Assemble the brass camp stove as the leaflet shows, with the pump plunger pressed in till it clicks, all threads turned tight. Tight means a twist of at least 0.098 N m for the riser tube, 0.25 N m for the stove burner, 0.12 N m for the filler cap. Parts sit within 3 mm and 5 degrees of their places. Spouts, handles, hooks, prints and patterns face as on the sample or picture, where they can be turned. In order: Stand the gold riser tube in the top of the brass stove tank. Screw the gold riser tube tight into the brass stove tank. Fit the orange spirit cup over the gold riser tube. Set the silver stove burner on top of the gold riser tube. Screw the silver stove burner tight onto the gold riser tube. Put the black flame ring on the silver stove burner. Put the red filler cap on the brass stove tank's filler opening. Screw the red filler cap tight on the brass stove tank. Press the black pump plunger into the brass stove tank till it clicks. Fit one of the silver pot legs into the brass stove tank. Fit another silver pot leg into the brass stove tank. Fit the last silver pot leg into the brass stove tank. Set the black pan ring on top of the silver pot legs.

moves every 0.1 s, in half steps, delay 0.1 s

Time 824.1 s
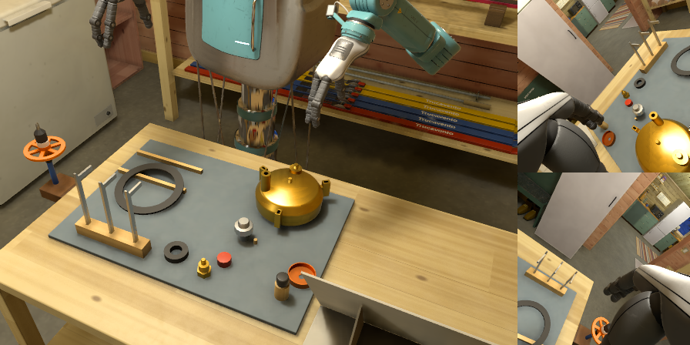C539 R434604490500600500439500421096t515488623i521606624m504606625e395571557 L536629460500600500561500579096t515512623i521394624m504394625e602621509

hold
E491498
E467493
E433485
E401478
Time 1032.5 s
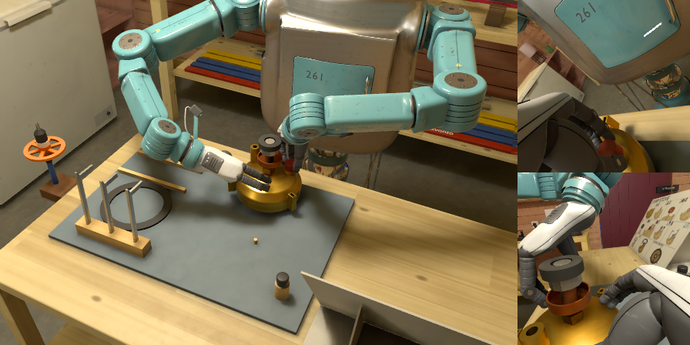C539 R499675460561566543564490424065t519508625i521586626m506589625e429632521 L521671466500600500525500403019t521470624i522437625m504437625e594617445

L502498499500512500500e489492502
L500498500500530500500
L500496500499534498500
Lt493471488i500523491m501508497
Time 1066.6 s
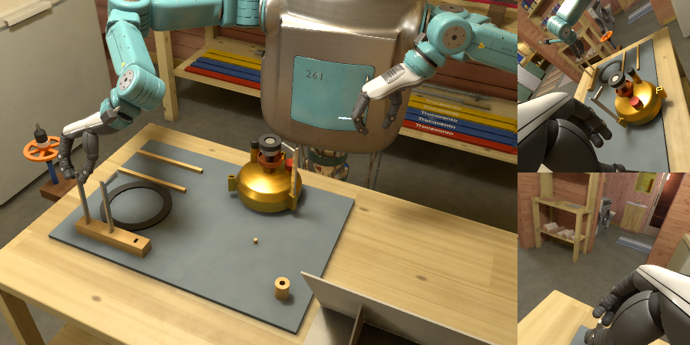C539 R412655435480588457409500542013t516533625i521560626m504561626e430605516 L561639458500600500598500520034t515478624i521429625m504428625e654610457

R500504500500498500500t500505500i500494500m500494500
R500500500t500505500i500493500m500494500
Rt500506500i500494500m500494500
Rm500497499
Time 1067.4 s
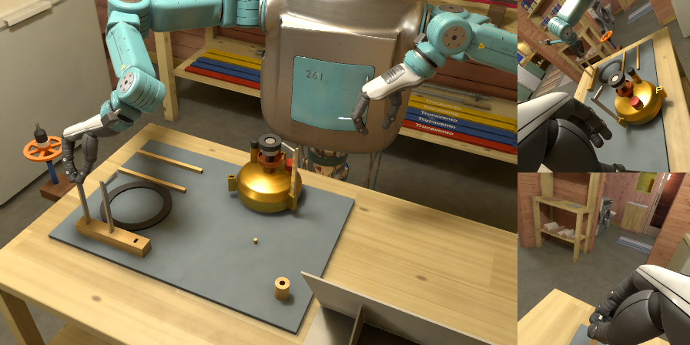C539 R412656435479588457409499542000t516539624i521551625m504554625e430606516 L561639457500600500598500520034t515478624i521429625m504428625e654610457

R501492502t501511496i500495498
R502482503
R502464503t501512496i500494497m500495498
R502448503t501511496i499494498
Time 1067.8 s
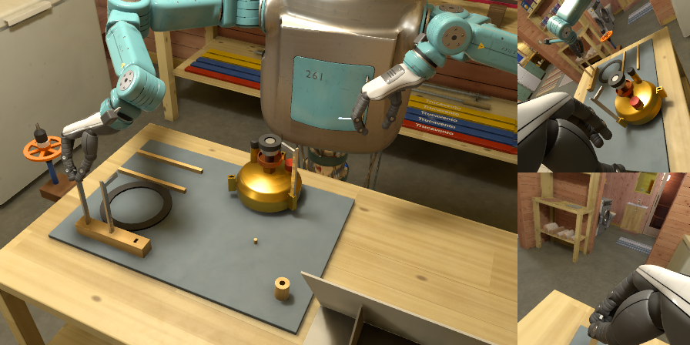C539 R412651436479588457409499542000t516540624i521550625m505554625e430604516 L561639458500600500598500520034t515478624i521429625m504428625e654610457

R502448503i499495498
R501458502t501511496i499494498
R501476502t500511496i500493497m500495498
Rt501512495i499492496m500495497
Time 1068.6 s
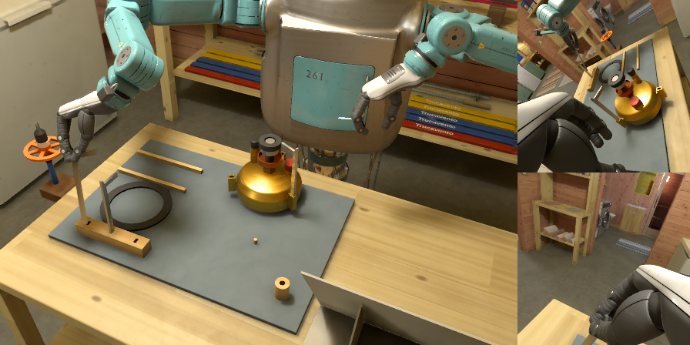C539 R412643436479588457409499542000t516542623i521551625m504553625e430601517 L561639458500600500598500520034t515478624i521429625m504428625e654610457

R503498505500494500500
R508496512500488500500
R514490525500474500500
R522486534503462501500
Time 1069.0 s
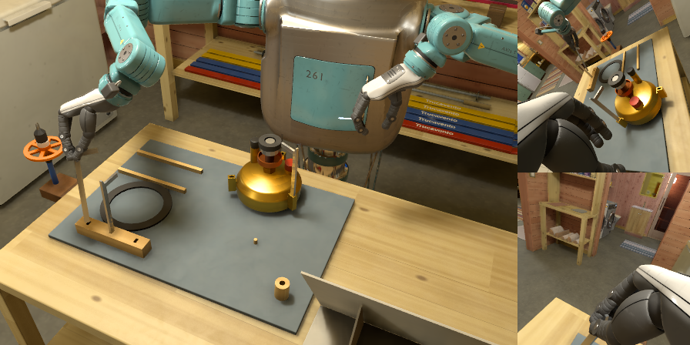C539 R414642438484588455405499532000t516542623i521551625m504553625e428602522 L561639457500600500598500520034t515478624i521429625m504428625e654610457

R527484545506452501500e470498582 Le500498500
R531482551506446501500e472502592
R536480555504442502500e475512597
R537478557504442502500e481520599
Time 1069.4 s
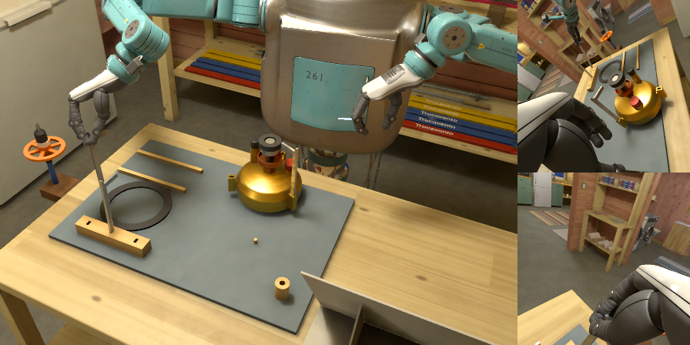C539 R421639449499589455400497495000t516542623i521551625m504553625e422603540 L561639457500600500598500520034t515478624i521429625m504428625e655610457

R537478557504442502500e489522596
R537478557504442502500
R539478556504442502500
R542478556502442503500
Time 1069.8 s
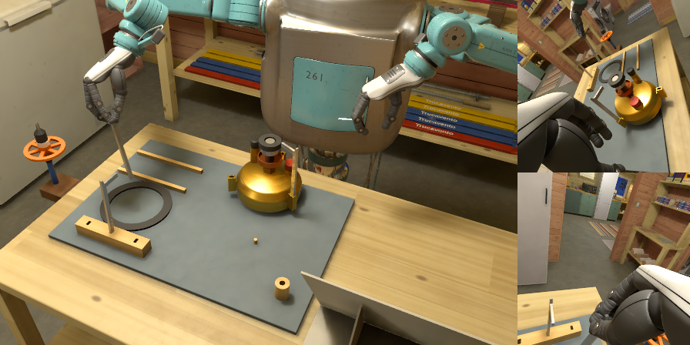C539 R430634461515590460411495454000t516542623i521551625m504553625e420608559 L561639457500600500598500520034t515478624i521429625m504428625e655610457

R543480555502440503500
R544480553502440503500
R546480549502442503500
R547482546501442504500
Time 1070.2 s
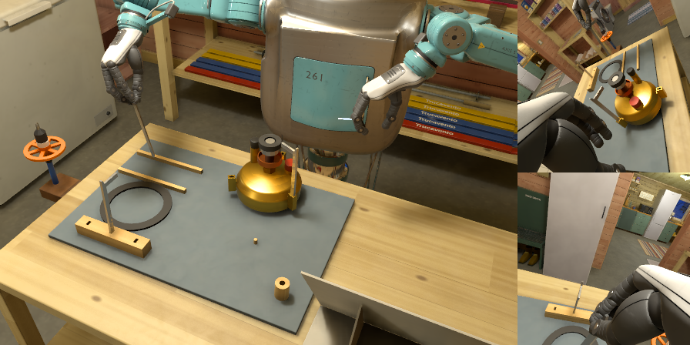C539 R441629474529592472443493418000t516542623i521551625m504553625e422614572 L561639458500600500598500520034t515478624i521429625m504428625e654610457

R549484542501442504500
R551484541501442504500
R552486535501440504500
R554488532501440504500
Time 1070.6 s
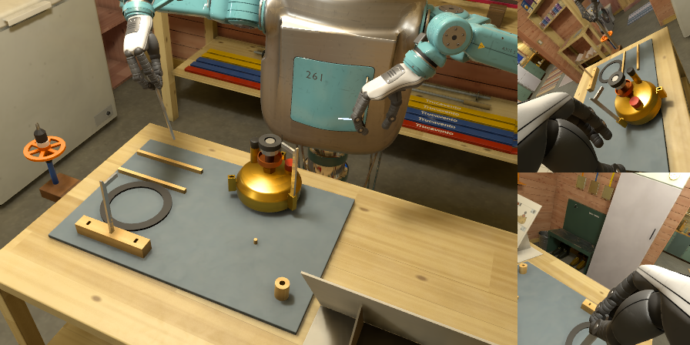C539 R452626482534593485482491402000t516542623i521551625m504553625e424616577 L561639458500600500598500520034t515478624i521429625m504428625e654610457

R555490526499442503500
R556492523499442503500
R556494521498440504500
R559496517498440504500
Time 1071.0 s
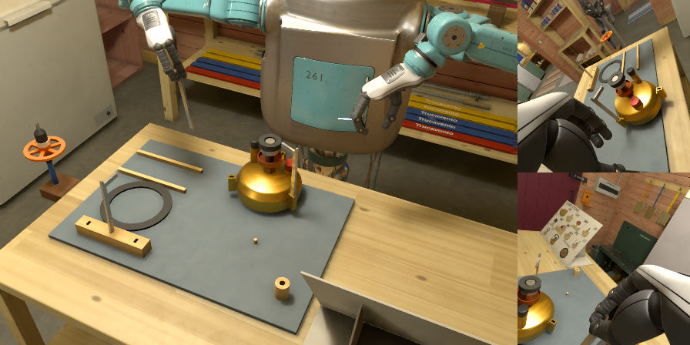C539 R464625488535594499525489404000t516542623i521551625m504553625e423614574 L561639458500600500598500520034t515478624i521429625m504428625e654610457

R559498514497442502500
R560500511497442502500
R560502508497442502500
R563504504497442502500e494468444
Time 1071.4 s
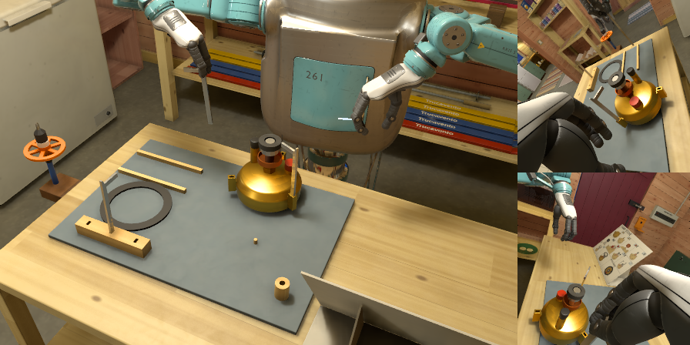C539 R477625490531595510563488423000t516542623i521551625m504553625e421610566 L561639458500600500598500520034t515478624i521429625m504428625e654610457

R563506502497442499500e497464437
R565508501497442499500e500460431
R565510498496442501500
R566512495494442499500
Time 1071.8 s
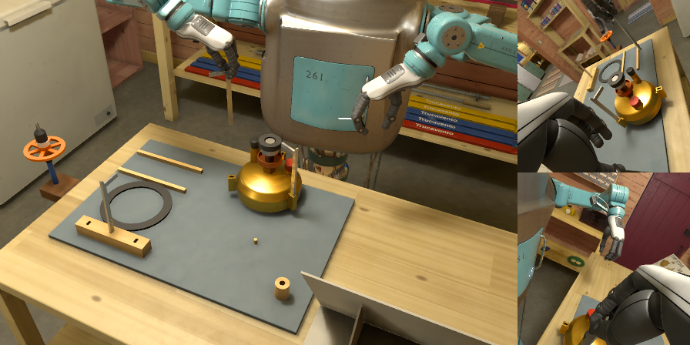C539 R490627491524595520589487456000t516542623i521551625m504553625e421602551 L561639458500600500598500520034t515478624i521429625m504428625e654610457

R567516492494442499500
R568518491494444499500
R572522489496444498500e533482393
R574528485496444498500e542488389
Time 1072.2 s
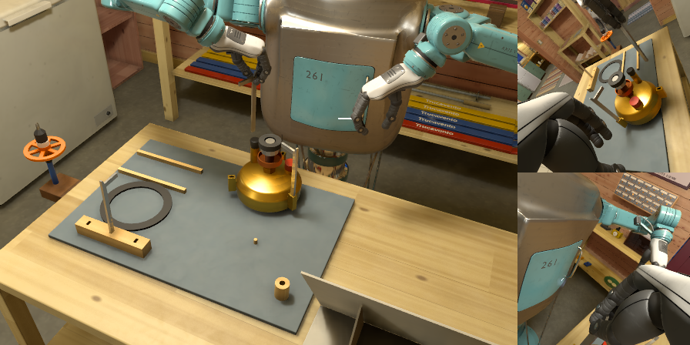C539 R505631489515596525599485497000t516542623i521551625m504553625e425597530 L561639458500600500598500520034t515478624i521429625m504428625e654610457

R570532483496448498500e550492393
R561532484496456498500
R541528490498472497500
R521524496499486498500
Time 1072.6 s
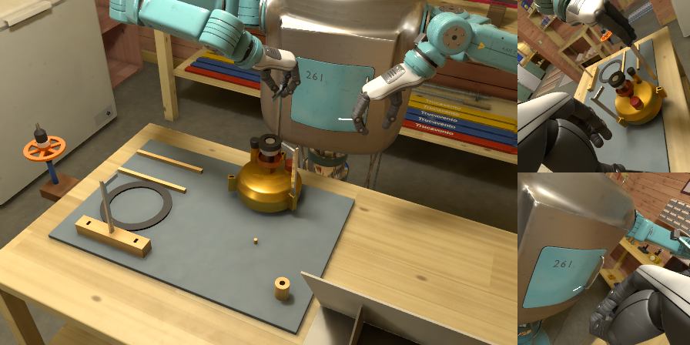C539 R516638486510596527596483524000t516542623i521551625m504553625e435597511 L561639457500600500598500520034t515478624i521429625m504428625e654610457

R506514498
R502504499
hold
hold
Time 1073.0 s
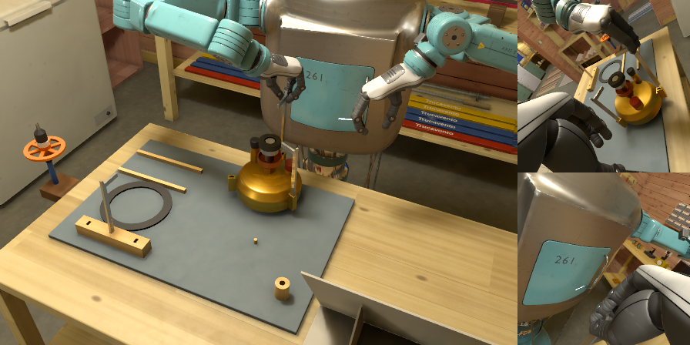C539 R516639486509596527595484525000t516543623i521551625m504553625e436598509 L561639458500600500598500520034t515478624i521429625m504428625e654610457

hold
R499502498499498498500
R501504497499496498500
R499504496499496498500
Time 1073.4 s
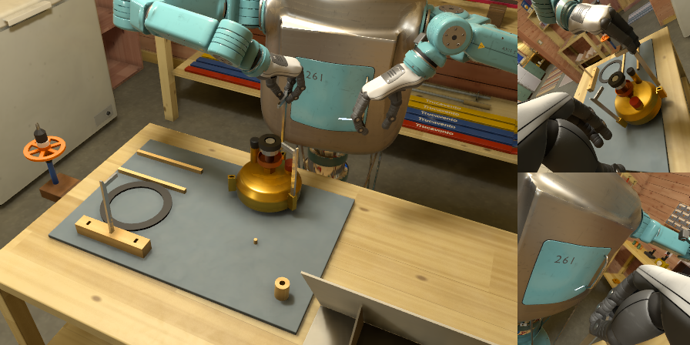C539 R516639486510596526595483527000t516543623i521551625m504553625e436599509 L561639458500600500598500520034t515478624i521429625m504428625e654610457

R499504496
R501502497499498498500
hold
hold
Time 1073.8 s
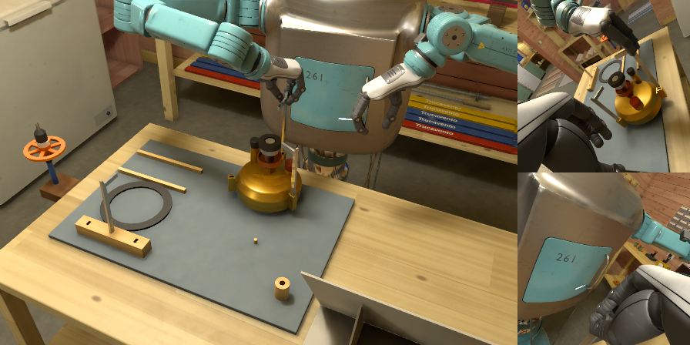C539 R516640485510596526594482528000t516543623i521551625m504553625e436599508 L561639458500600500598500520034t515478624i521429625m504428625e654610457

hold
hold
R501502502498500501500
R501506502
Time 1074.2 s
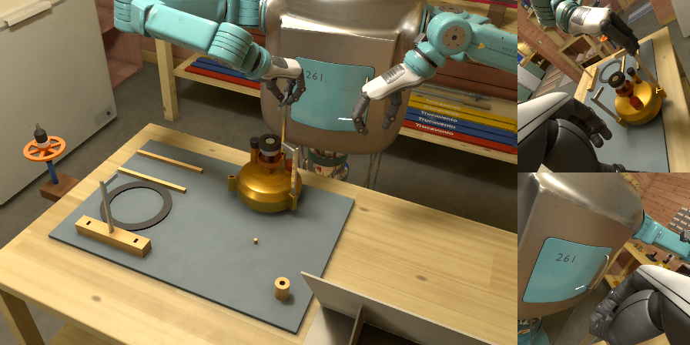C539 R517640485510596525594483528000t516543623i521551625m504553625e436599508 L561639458500600500598500520034t515478624i521429625m504428625e654610457

R500508500
R500510500
R500510500
hold
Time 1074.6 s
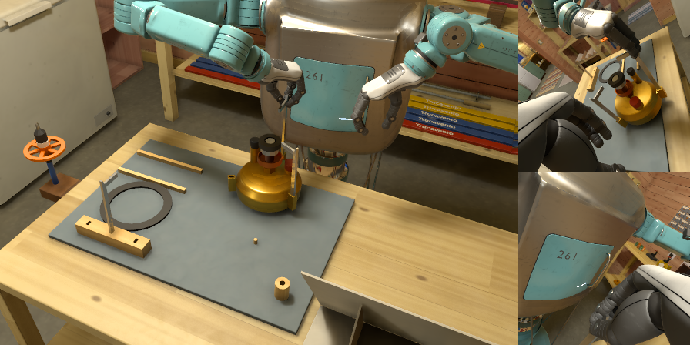C539 R517642485510596525594483528000t516543623i521551625m504553625e436600508 L561639458500600500598500520034t515478624i521429625m504428625e654610457

hold
hold
R500510500
R500522500
R500530500e499512498
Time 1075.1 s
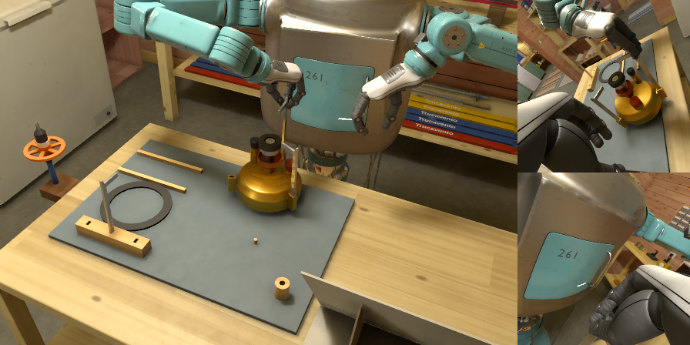C539 R517644485510596525594483528000t516543623i521551625m504553625e436601508 L561639458500600500598500520034t515478624i521429625m504428625e654610457

R500530500e501510497
R500526500e501510497
R500520500e501508497
R500510500e500502500
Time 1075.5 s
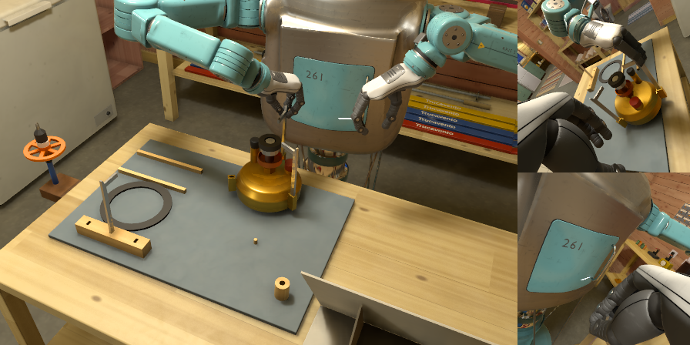C539 R516650485510596525594483528000t516543623i521551625m504553625e436604508 L561639458500600500598500520034t515478624i521429625m504428625e654610457

hold
hold
hold
hold
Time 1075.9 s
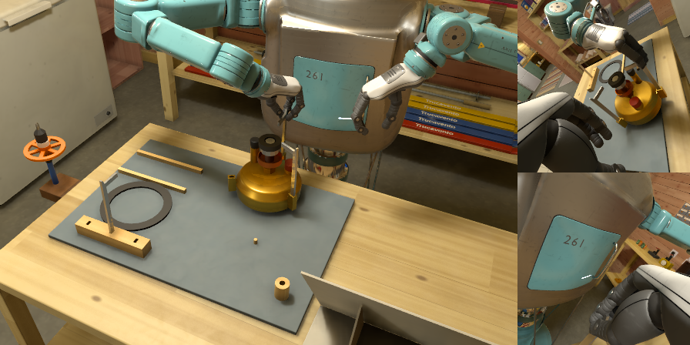C539 R516650485510596525594483528000t516543623i521551625m504553625e436603508 L561639458500600500598500520034t515478624i521429625m504428625e655610457

R500500500500502500500t501507498i500495498m500497499
R500500500500504500500t500499500i500499500m500499500
Ri500501500m500501500
R500500500500500500500t500498500i499502500m500502500
R500490500500496500500t500498500i500502500m500503500
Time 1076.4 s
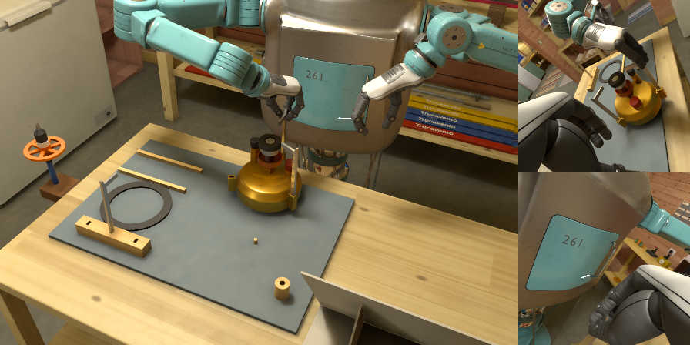C539 R516650485510596525595483527000t516541624i521553625m504554625e435603508 L561639458500600500598500520034t515478624i521429625m504428625e655610457

R497476499t500498500i500503500m500503500
R492462495493506500500t500491500i500510500m500508500
R482454490486514500500t500485501i500515500m500513500
R458454480478524500500i500515500m500512500
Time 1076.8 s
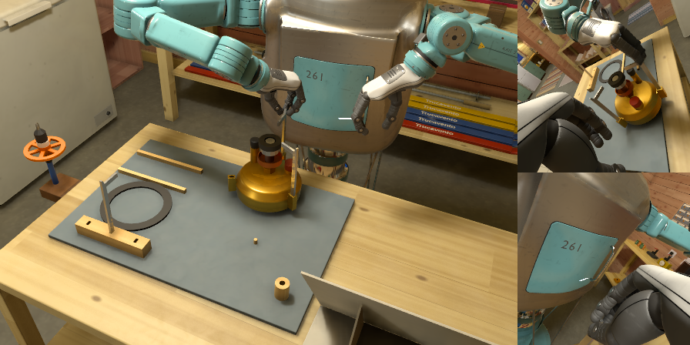C539 R515645484511597522595484526009t516536624i521559625m504560625e434600511 L561639457500600500598500520034t515478624i521429625m504428625e655610457

R438462467474530500500t500491500i500509500e460484571
R419478457471532502500e465490575
R408490450472530504500t500498500e468504571
R405500445476528506500e475514557
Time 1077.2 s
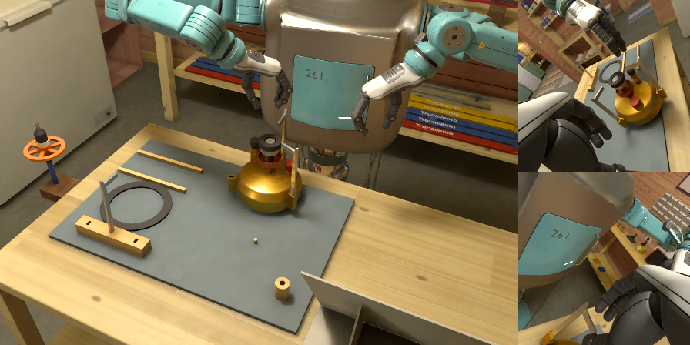C539 R501638476512599500599488508031t516525624i521570625m504570625e426599527 L561639458500600500598500520034t515478624i521429625m504428625e655610457

R405506445478526507500e481512548
R406510447480524506500e486512538
R406512447481522508500e489512531
R406514447481522508500e493512522
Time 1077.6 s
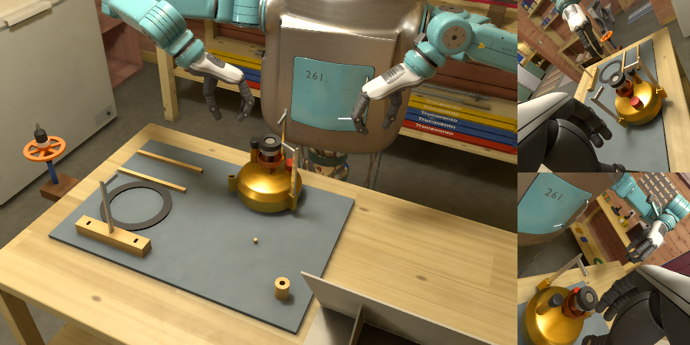C539 R481639464507598483599492491032t515523624i521570625m504570625e423602535 L561639458500600500598500520034t515478624i521429625m504428625e655610457

R406514444482522509500e493510519
R406514444482520509500e497508509
R407512446482520509500
R406512444485520510500
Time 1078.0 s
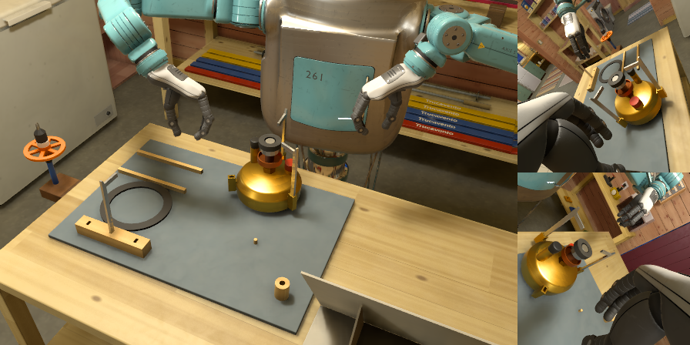C539 R461642452497595470597495477032t515523624i521570625m504570625e422604537 L561639458500600500598500520034t515478624i521429625m504428625e654610457

R406512444485520510500
R408514443485518510500
R411514444487516509500
R420514447491514508500
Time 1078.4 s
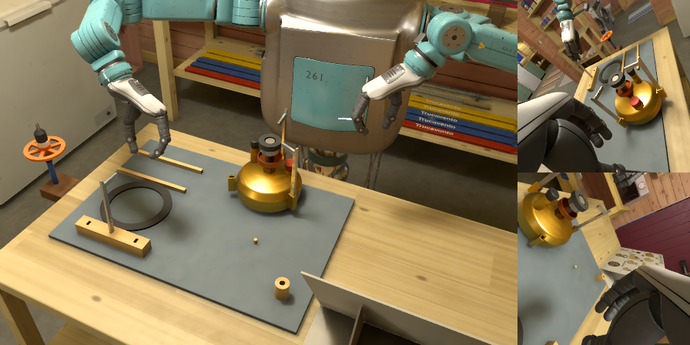C539 R438645438486591461593498463032t515523624i521570625m504570625e423606534 L561639458500600500598500520034t515478624i521429625m504428625e654610457

R431514452493510507500e510502465
R453510464493506504500e509496470
R471506478497504502500e507500481
R487502492
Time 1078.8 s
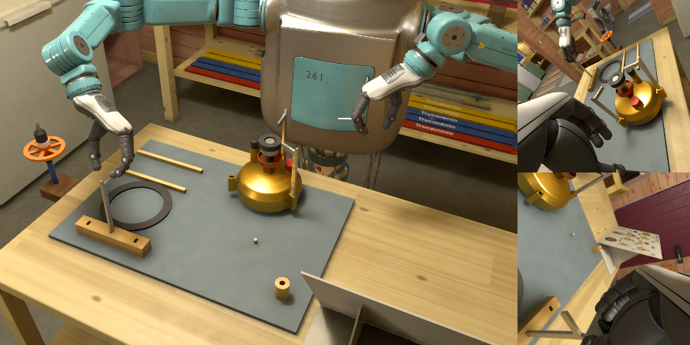C539 R427647431481589458591500458032t515523624i521570625m504570625e425606527 L561639458500600500598500520034t515478624i521429625m504428625e654610457

R496502498
hold
hold
R503510505498500501500t500503500i500497500m500497500
R505520508t500506500i500495500m500495500
